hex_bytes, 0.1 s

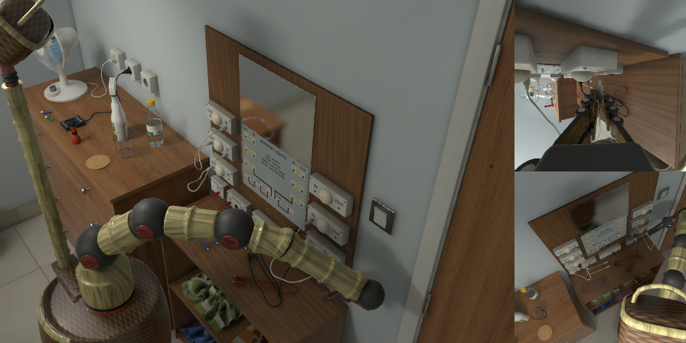R 199 1321 1207, -37 52 76, 35 84 -41, 10. Base. Camera 1513, 0 60 80, 100 0 0

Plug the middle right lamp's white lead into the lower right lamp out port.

808802804800800800FFF800800800
